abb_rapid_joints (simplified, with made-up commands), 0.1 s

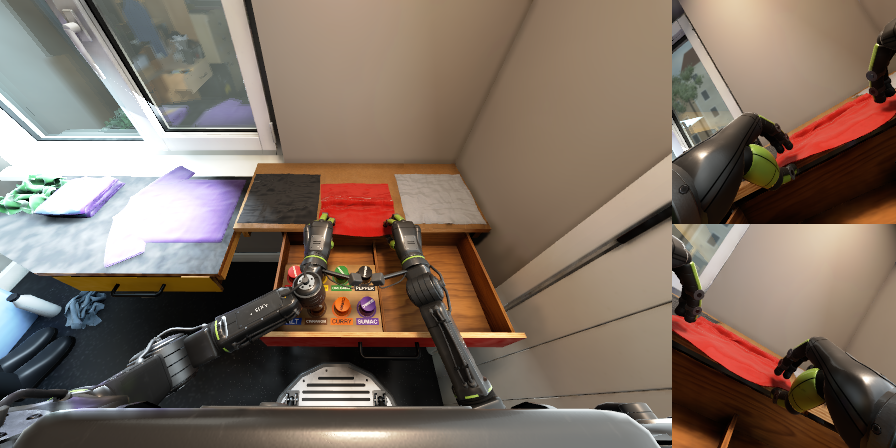R joints -6 12 -14 110 -26 -19 41, 520 -160 123, 74 13 -66, 67 -1 75, 19, tips 16 27 124, 24 60 126, 6 63 125, -10 40 66, -21 39 59. L joints 22 21 -62 102 -53 -57 87, 519 18 126, 74 -14 -66, -66 0 -75, 22, tips 15 -27 124, 24 -63 126, 6 -66 125, -10 -41 66, -21 -39 60. Torso joints 352. Base. Head 0 50. Camera 98 0 654, 64 0 -77, 0 -100 0
T_ROB_R: MoveAbsJ [-5.8,12.1,-13.7,109.9,-26.3,-19.3,41.2], v10, fine, tool0;
T_ROB_R: g_MoveTo 19.3;
T_ROB_R: Set_thumb [15.5,27.1,124.4];
T_ROB_R: Set_index [23.9,59.8,125.9];
T_ROB_R: Set_middle [6.4,63.0,125.3];
T_ROB_R: Set_ring [-9.7,40.1,66.3];
T_ROB_R: Set_little [-21.0,38.9,59.4];
T_ROB_L: MoveAbsJ [21.8,20.7,-61.9,102.5,-53.2,-56.6,87.4], v10, fine, tool0;
T_ROB_L: g_MoveTo 22.1;
T_ROB_L: Set_thumb [15.2,-27.2,124.4];
T_ROB_L: Set_index [23.7,-62.7,125.6];
T_ROB_L: Set_middle [6.1,-65.8,124.9];
T_ROB_L: Set_ring [-10.0,-40.6,65.9];
T_ROB_L: Set_little [-20.8,-39.3,59.7];
Set_torso [351.9];
Set_base [0.0,0.0,0.0];
Set_head [0.0,50.0];

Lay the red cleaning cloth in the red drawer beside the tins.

T_ROB_R: MoveAbsJ [-6.3,11.8,-13.4,109.7,-26.7,-18.6,41.2], v30, fine, tool0;
T_ROB_R: g_MoveTo 9.4;
T_ROB_R: Set_thumb [14.5,32.1,124.4];
T_ROB_R: Set_index [23.8,52.8,125.9];
T_ROB_R: Set_middle [6.4,58.0,125.3];
T_ROB_R: Set_ring [-9.7,39.8,66.1];
T_ROB_R: Set_little [-21.5,38.8,59.4];
T_ROB_L: MoveAbsJ [21.4,20.6,-62.0,102.2,-53.8,-56.6,87.8], v20, fine, tool0;
T_ROB_L: g_MoveTo 14.0;
T_ROB_L: Set_thumb [15.3,-31.2,124.4];
T_ROB_L: Set_index [23.7,-56.7,125.6];
T_ROB_L: Set_middle [6.1,-61.8,124.9];
T_ROB_L: Set_ring [-10.1,-40.7,65.7];
T_ROB_L: Set_little [-21.3,-39.0,59.8];
Set_head [0.2,50.0];
